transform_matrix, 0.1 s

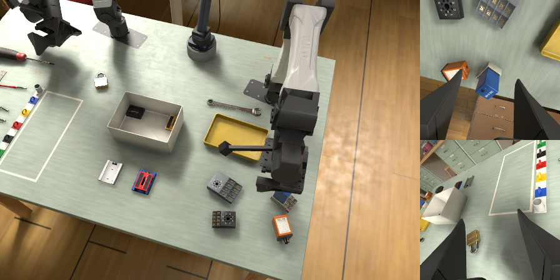R 303 -362 119, 70 63 -33, 49 -76 -42, 75. L 382 378 118, 7 13 -99, -97 -21 -10, 75. Camera 745 414 904, -43 -22 -87, -47 89 1
right matrix: 0.513 0.491 0.705 0.303 -0.135 -0.765 0.630 -0.362 0.848 -0.418 -0.326 0.119; gripper: 0.075
left matrix: 0.220 -0.973 0.073 0.382 -0.969 -0.209 0.134 0.378 -0.116 -0.100 -0.988 0.118; gripper: 0.075

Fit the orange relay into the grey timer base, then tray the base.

left matrix: 0.076 -0.996 0.049 0.401 -0.967 -0.062 0.247 0.339 -0.243 -0.066 -0.968 0.102
